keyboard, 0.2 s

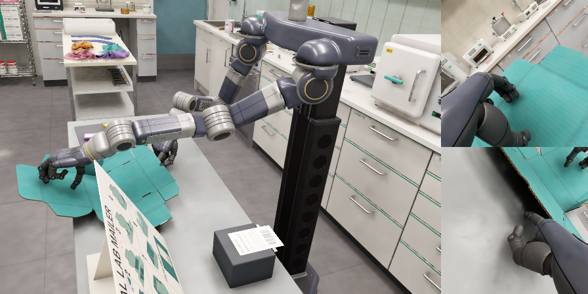R -145 664 1122, 3 100 4, -58 6 -81, 0, tips 38 83 86, 26 141 100, 5 40 64, -9 37 59, -21 38 54. L -411 576 853, -34 94 -3, 94 34 7, 56, tips 15 -12 124, 24 -83 125, 6 -82 125, -10 -40 66, -21 -39 59. Base. Camera 1519, 3 46 89, 100 -7 0

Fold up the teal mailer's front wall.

R> a2 s1 L> d18 r24 w9 x1
